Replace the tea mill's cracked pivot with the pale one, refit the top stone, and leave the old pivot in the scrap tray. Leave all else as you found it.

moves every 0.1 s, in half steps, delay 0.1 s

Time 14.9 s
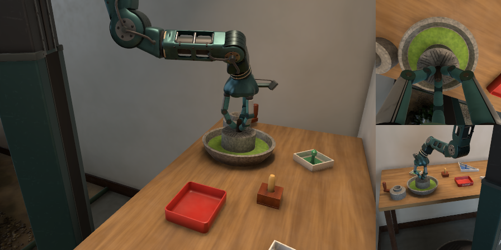C522 R539577440500600500445500417013t500484653i512507653m488507653e465508434

Rt500531480i466480469m534480469
Rt500533476i463479464m537479464
R500496500i464479466m536479465
R500488500t500532477
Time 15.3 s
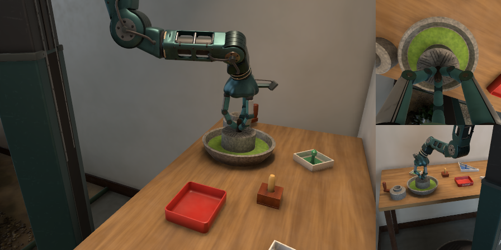C522 R539577440500600500445500417008t500487652i510506651m490506652e465508434

R500476500
R500464500
R500458500
R500454500
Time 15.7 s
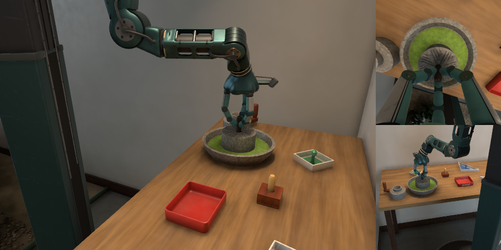C522 R539574440500600500445500417008t500487652i510506651m490506652e464508434

R498444498
R492446487500506500500
R486460472500514502500
R472478445500522502500
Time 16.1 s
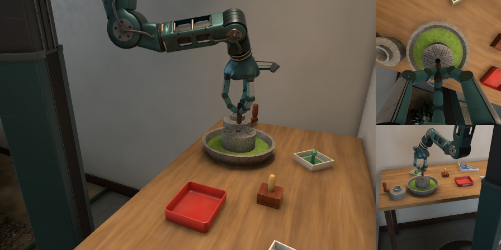C522 R538563439501600500443501418008t500487652i510506651m490506651e463508434

R458490421500528500500
R450500405500532500500
R448508403500532502500
R450514403500532502500
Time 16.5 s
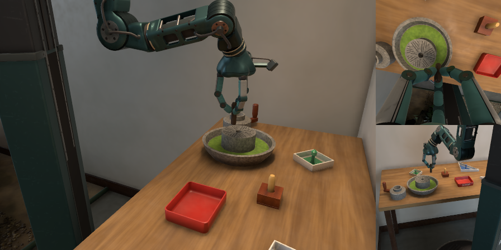C522 R531560424501600501429501430008t500487652i510506651m490506651e456509433

R452514403498532500500
R452514405498532500500
R452514403498532502500
R450514403498532502500
